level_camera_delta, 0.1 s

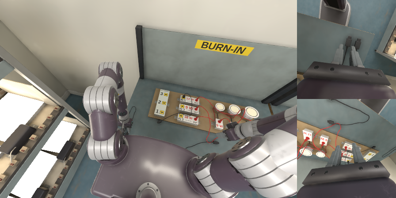R 402 634 182, -8 98 20, -94 0 -35, 36. L -158 846 269, 1 96 -27, -98 6 18, 24. Base. Camera 896, 0 84 54, 100 0 0

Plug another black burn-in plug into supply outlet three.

R500500500500500500500 L499502499494500500500 B500500500
